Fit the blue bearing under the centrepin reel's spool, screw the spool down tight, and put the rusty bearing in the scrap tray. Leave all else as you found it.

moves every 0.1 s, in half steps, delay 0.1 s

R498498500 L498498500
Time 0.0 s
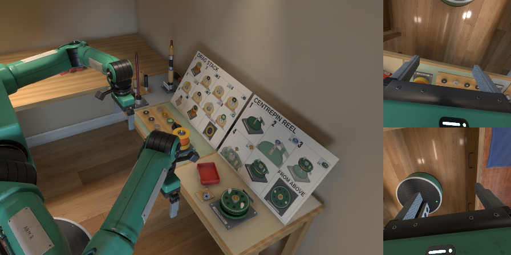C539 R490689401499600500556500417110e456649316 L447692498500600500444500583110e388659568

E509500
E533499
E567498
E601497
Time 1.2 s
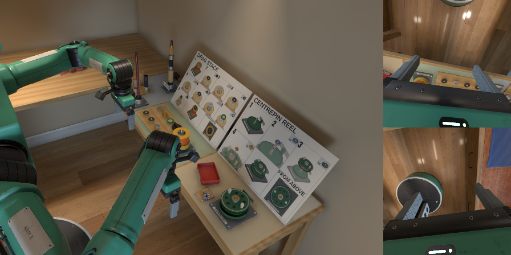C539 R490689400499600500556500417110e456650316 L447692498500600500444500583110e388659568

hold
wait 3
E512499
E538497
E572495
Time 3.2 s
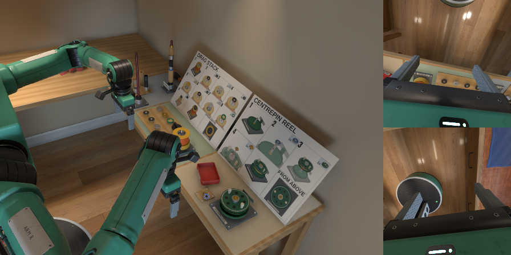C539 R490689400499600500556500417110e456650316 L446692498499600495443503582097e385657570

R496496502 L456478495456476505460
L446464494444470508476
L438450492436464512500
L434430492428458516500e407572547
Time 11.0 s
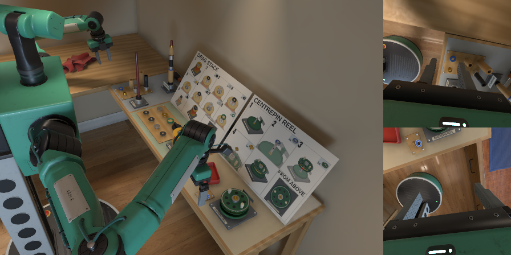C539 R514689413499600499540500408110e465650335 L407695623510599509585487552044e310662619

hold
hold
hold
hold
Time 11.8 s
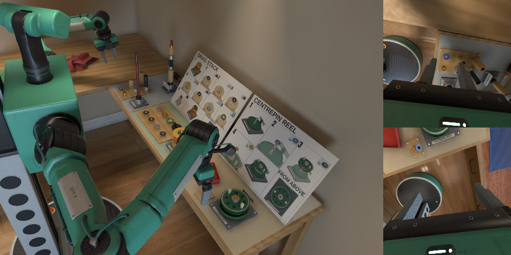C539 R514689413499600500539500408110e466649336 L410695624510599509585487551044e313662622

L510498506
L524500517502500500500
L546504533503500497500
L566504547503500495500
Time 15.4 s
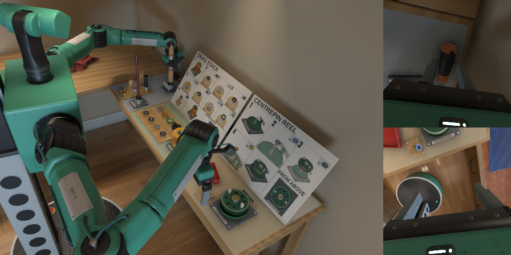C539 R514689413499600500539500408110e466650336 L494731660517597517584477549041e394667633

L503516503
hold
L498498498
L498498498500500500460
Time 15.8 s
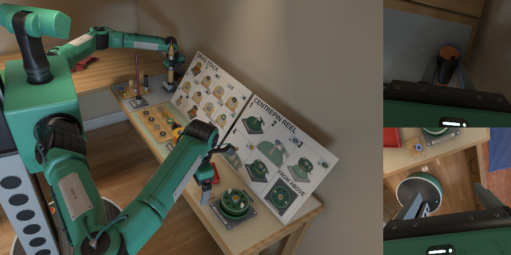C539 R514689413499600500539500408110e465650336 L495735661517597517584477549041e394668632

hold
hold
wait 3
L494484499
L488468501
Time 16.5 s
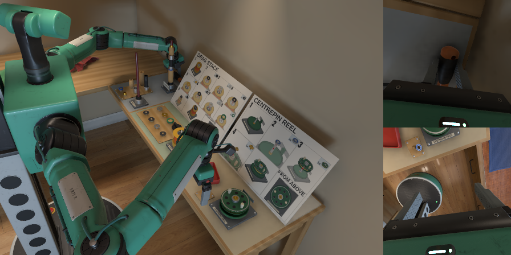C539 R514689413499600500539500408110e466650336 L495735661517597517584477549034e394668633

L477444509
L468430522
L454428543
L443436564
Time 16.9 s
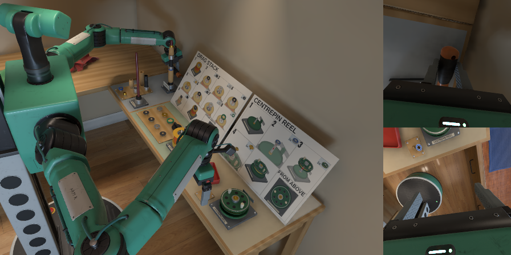C539 R514689413499600500539500408110e465650336 L490723664517597517584477549034e388664634

L437442576
L435444574e463480508
L423446558e450478507
L411452534
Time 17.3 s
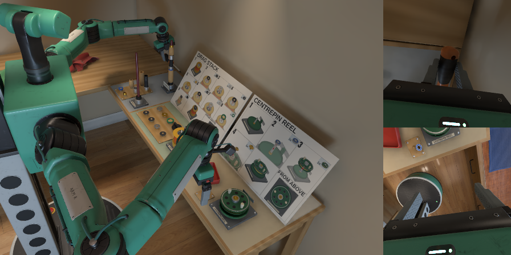C539 R514689413499600500539500408110e465650336 L477711679517597517584477549034e378660636

L403462497
L400472467
L400480449
L401484440
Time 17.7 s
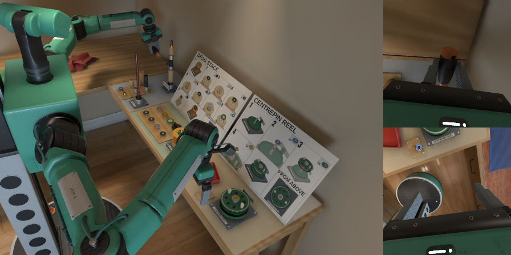C539 R514689413499600500539500408110e465650336 L457704678517597518584476549034e356659636

L404486436
L403486434
L407488431
L410492426
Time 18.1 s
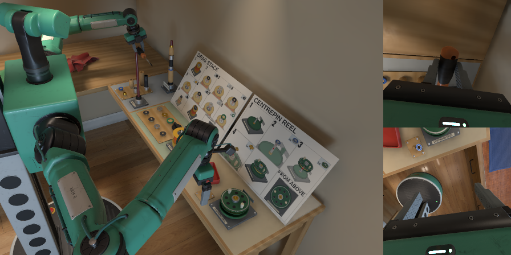C539 R514689413499600500539500408110e466650336 L437702665517597518584476549034e335660632

L413494421
Re502498502 L417496420e416508462
L418498418e417512457
L420500416e418512453
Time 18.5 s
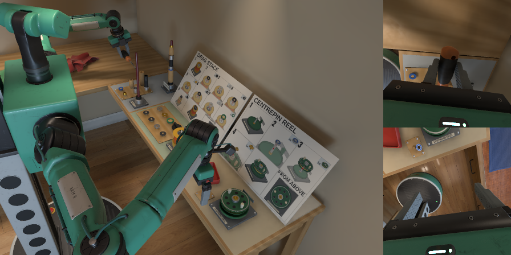C539 R514689413499600500539500408110e466650336 L419701649517597518584476549034e316661623

L419500414e419510449
L421498413e420510444
L426498416e426512443
L432500425e436512445
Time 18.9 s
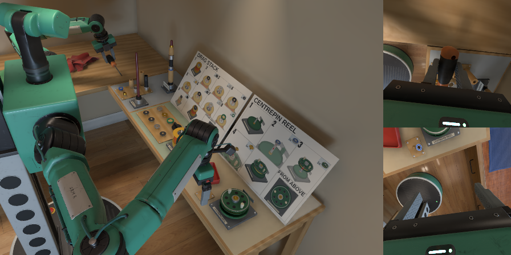C539 R514689413499600500539500408110e466649336 L403700632517597518584476549034e300663612

L448500444
L467500464
L484500483
hold
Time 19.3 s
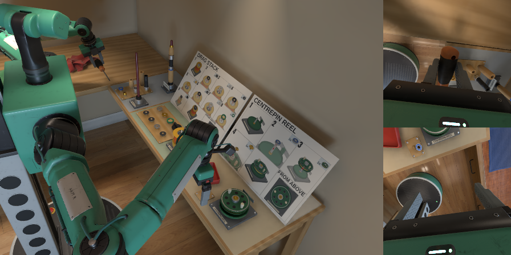C539 R514689413499600500539500408110e466650336 L393701622517597518584477549034e293665605

hold
hold
hold
B500497500
B501490500
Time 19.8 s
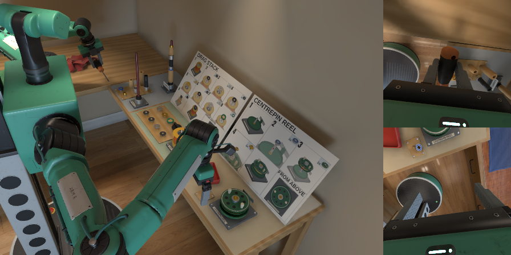C539 R514689413499600500539500408110e466650336 L393701622517597517584477549034e293665604

B503479500
B504468499
B505457499
B506448499
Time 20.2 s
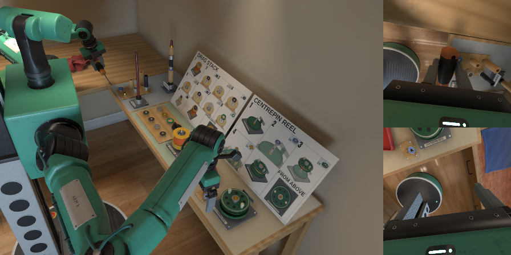C539 R520689402499600499539500408110e472650325 L400701611517597517584477549034e299665594

B507441500
B508436499
B508433499
B508431499
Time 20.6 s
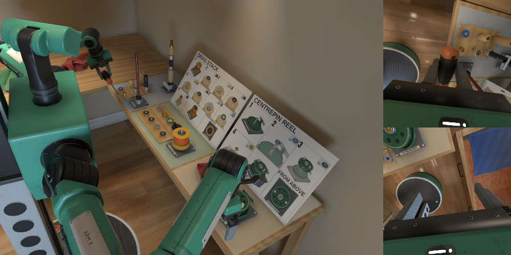C539 R533689379499600500539500408110e485650302 L413701588517597517584477549034e313665571

B508432499
B508434499
B508438499
B507445500
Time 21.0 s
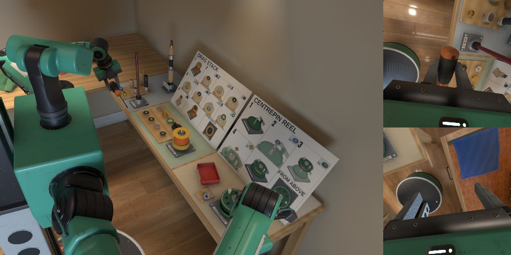C539 R546689357499600500538500408110e495650283 L426701566517597517584477548034e323665553

B506453500
B504462500
B503473499
B502484499
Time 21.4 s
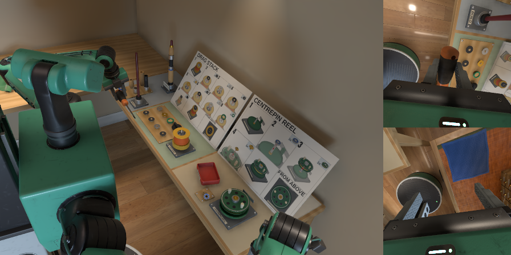C539 R555690340499600500538500408110e505650266 L435701550517597518584477548034e334665535

hold
hold
hold
L498498499500502498500
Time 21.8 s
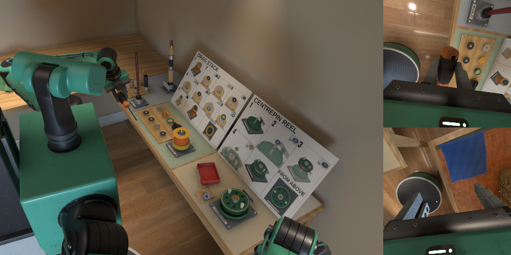C539 R556689339499600500538500408110e507650262 L436701548517597517584477548034e336665532

hold
hold
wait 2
E495502
E476507
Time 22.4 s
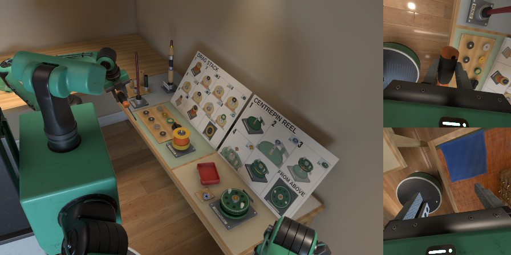C539 R556689338499600500538500408110e507650262 L437701548518597517585476548034e335665531

E445514
E410523
E380531
E361536
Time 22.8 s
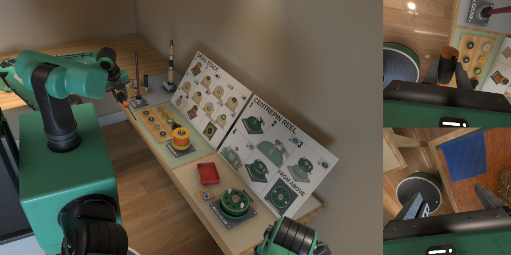C539 R556689338499600500538500408110e507650262 L437701548518597517585476548034e335665531

E355538
E364535
E386530
E419521
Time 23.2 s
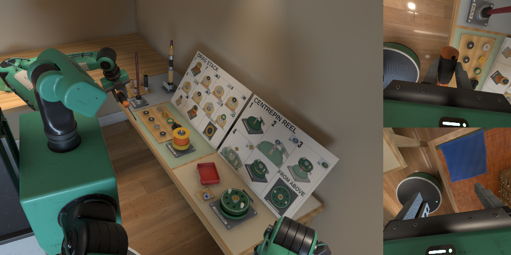C539 R556689338499600500538500408110e507650262 L437701548518597517585476548034e335665531

hold
hold
hold
hold
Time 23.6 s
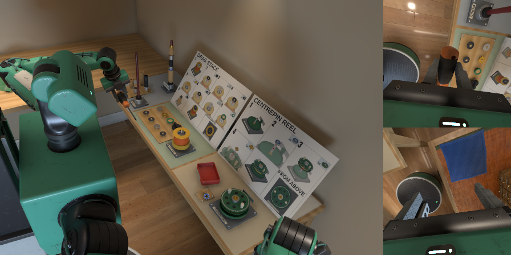C539 R556689338499600500538500408110e507650262 L437701548518597517585476548034e335665531

hold
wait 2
L511494491499504498500
L529486482496512493500
L557476465492524485500
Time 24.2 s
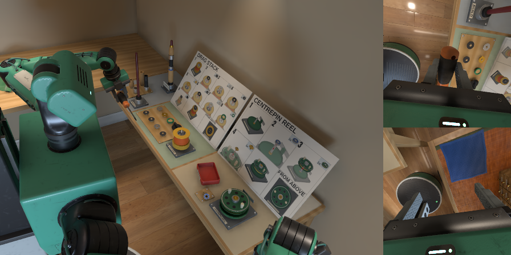C539 R556689338499600500538500408110e507650262 L437701547518597517585476547034e336665532

L580466449487532479500
L603458436485542474500e563504555
R499500502500500500460 L617452427482548469500e578502559
R498502512501504502460 L622448422483550468500
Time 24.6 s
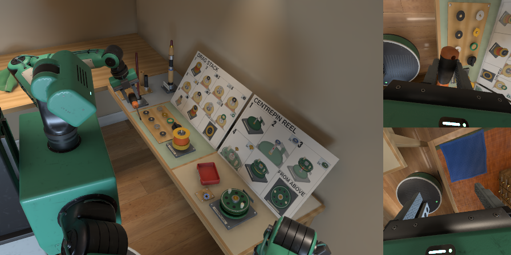C539 R556689338499600500538500408110e507649262 L456693536535594500590466526034e349665543

R498506527502510507460e521484515 L623446420483550466500
R499514552502522513481e541468531 L620450416488550465500
R502522576504530520500e558454549 L617452412495550461500
R502524595505536525500 L614454407503550455500
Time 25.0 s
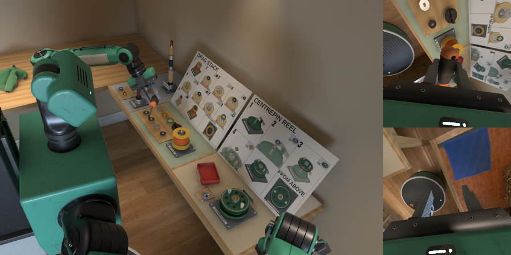C539 R556691344494600501531503405060e511646265 L479684521550584478586449502034e363662552

R502526603506540527500 L608458406511550451500
R501528607506542527500 L602462400521548446500
R501528607506542527500e564470576 L599466396529546440500
R503526607507540525500e560476577 L594470391537544434500
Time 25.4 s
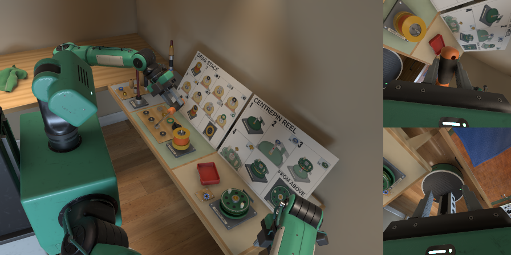C539 R557697365477597508502508400060e525637279 L502676502564567464560426470034e383658560

R503524607507540525500e556486576 L588474389543540429500
R503526607507540525500e553498573 L581476385546538426500
R504526604507540525500e549506572 L576476383548538425500
R505524606506542527500e545512570 L575476379551538423500
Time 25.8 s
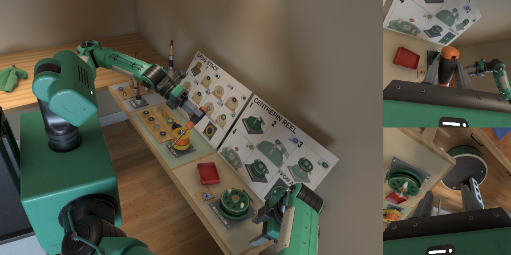C539 R557703390461590521469509405060e540633299 L523670477581540457501426433034e414657563

R506524609506542527500e543518572 L575478377551538422500
R506524602507540525500e538524566 L575480379547540422500
R505520594508536523500e532524558 L570480379544544424500
R504514570505528516500 L561486391535554433500
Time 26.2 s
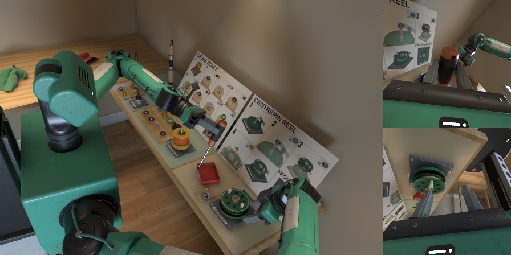C539 R559709411453581536442503419060e547637313 L539666452581512443449467421034e443667557

R501508544503518509500 L547494410524562449500
R500502521503510505500 L533500435514570467500
L522504456507574483500
L515506473502576494500
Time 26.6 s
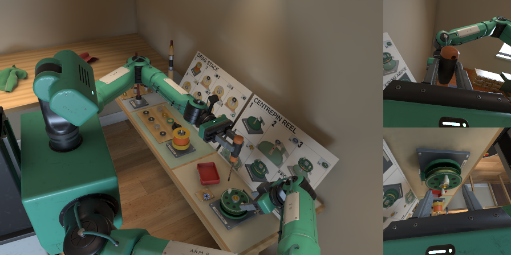C539 R559711420452576543433500426060e549639316 L549665434550500413413499450034e459659550

L508508480501576498500
L505510483500574500500
L505510485500570500500
L504510487500558500500
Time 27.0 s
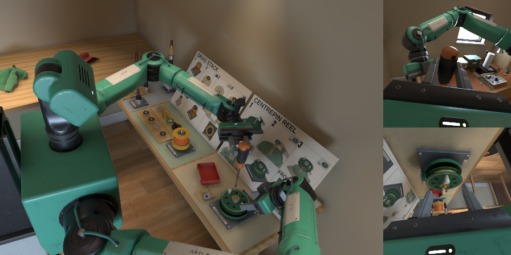C539 R560711420452576543433500426060e549639316 L551668430498499400400500502034e478655536

L501512490501544498500e565510430
L497518495501528498500e542508450
L496524499500514500500
L498518501
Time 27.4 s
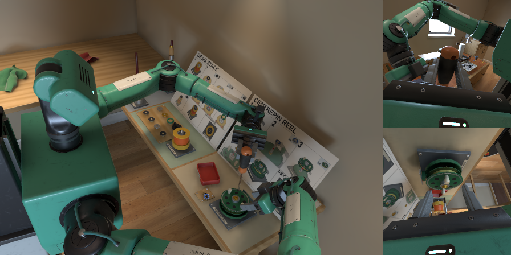C539 R560711420452576543433500426060e549639316 L552671429471500404404500529034e486656526

R497496503
hold
hold
hold
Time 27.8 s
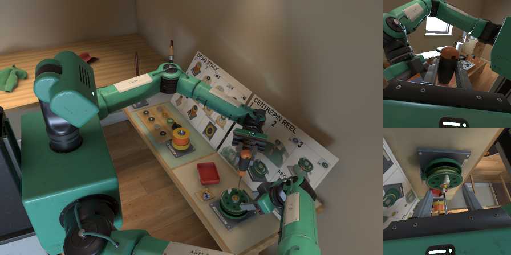C539 R559710420452576543433500426060e549639316 L552673429470500405405500530034e487657525

hold
hold
R496496501 L495498503
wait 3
L495506496
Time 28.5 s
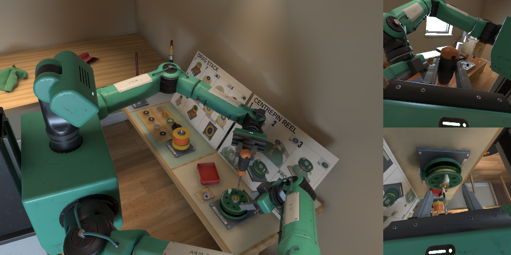C539 R559710420452576543433500426060e549639315 L552673429470500405405500530034e487657526

L494516494
L494518494
L496514499
L498510499
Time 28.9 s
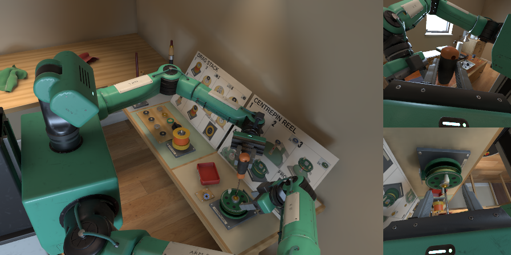C539 R559710420452576543433500426060e549639315 L551676428470500405405500530034e487659525

L498508501
L496508499
hold
L498508499
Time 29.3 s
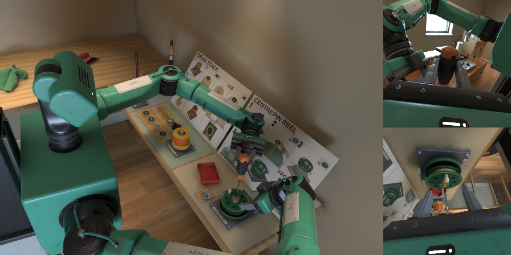C539 R559710420452576543433500426060e549639316 L551677428470499405405500530034e487660525

hold
hold
L498508499502488501500
L498508499502476501500
L499508502502468501500e462500543
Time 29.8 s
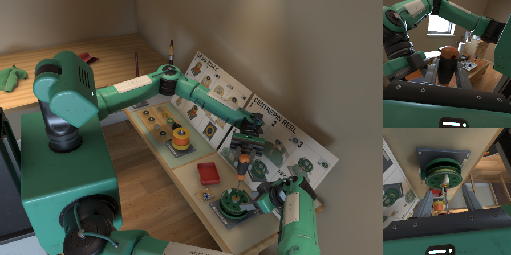C539 R559710420452576543433500426060e549639316 L552677428477499403403501523034e485661529

L499508502502466501500e462500541
L499508502504466501500e460500540
L499508502503466503500e464504537
L499508502503464503500e464504535
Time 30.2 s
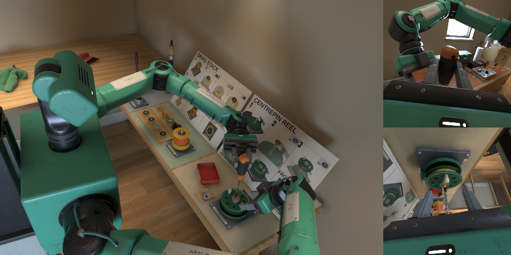C539 R559710420452576543433500426060e549639316 L552677428501499400400501498034e476661537

L499508502503464503500e463506533
L499506502501464502500e467514527
L499506504501464502500
L499506502503464503500
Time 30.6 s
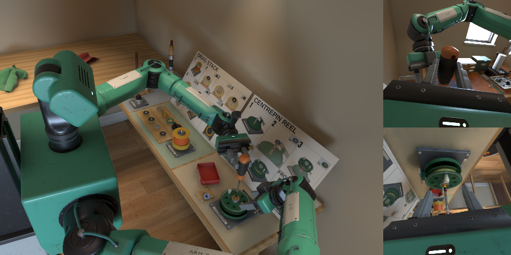C539 R559710420452576543433500426060e549639316 L552677428523498403403501477034e471663542

L499506502503462505500
L499506504501462504500
L499508504501464504500
L499508504501468504500
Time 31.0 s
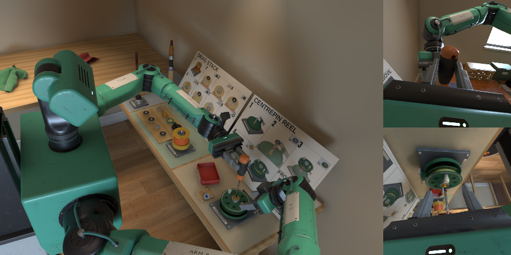C539 R559710420452576543433500426060e549639316 L553677428550498414414501450034e464673546

L499508502501474504500
L499508502501484504500
hold
hold
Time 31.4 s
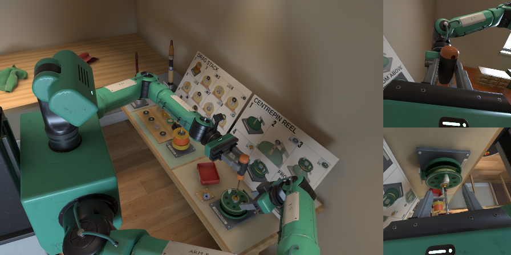C539 R559710420452576543433500426060e549639316 L553677428560498420420501440034e462680546

hold
hold
L498508499501490502500
L498508499501480504500
L498508499501472504500
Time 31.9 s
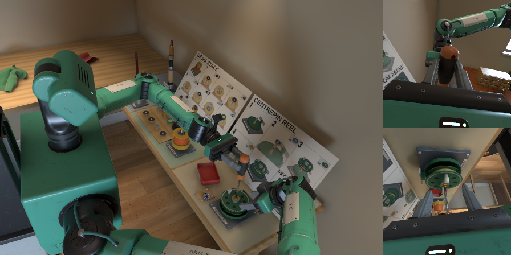C539 R559710420452576543433500426060e549639316 L553677428564498423423501436034e462681546

L498508501501470504500
L498508501499472504500e502556480
L499508502499478504500e504548480
L498508501499486504500
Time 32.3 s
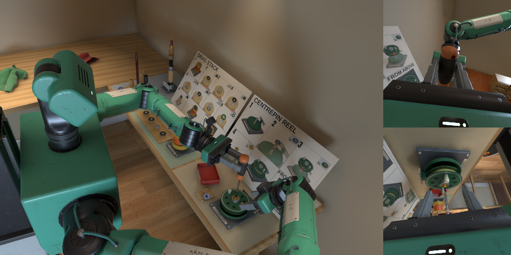C539 R559710420452576543433500426060e549639316 L553677428578499437437501422034e462691542

hold
hold
hold
hold
L498498499
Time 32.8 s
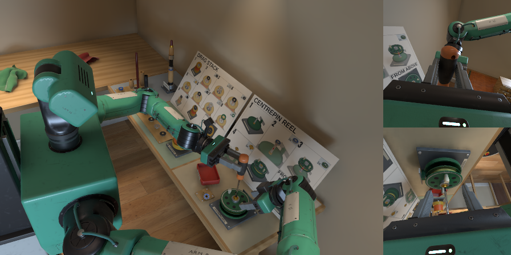C539 R559710420452576543433500426060e549639316 L553677429580498440440501420034e463696540

L498486499501502504500
L497464503501504502500
L492450512499508502500
L486456538498518508500
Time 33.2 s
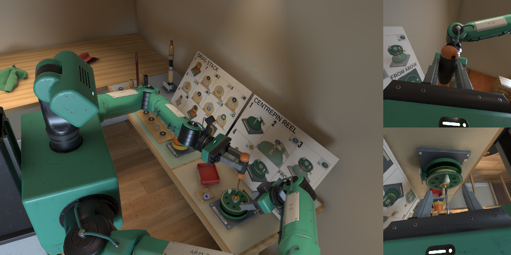C539 R559710420452576543433500426060e549639316 L553672429579500439439500421034e464687543

L481470563493526517500
L482490574486514533500
R498498501499500498463 L481512568482494551500
R497498503495504496500 L482532557480480565500
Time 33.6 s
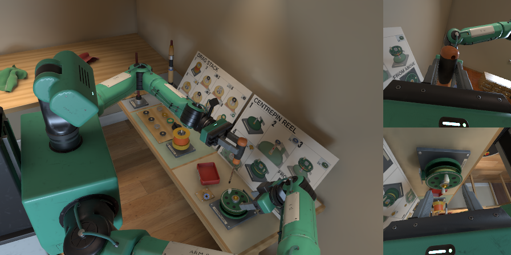C539 R559710420452577543433500426060e549639316 L550669441571508430432483429034e452665553

R494500506490510493500 L484540554478472573500
R488500513479520485500 L482544553477470576500e473422506
R484500518469528480500e494434546 L480546552478470577500
R480500523460532475500e497440558 L475546553478470577500
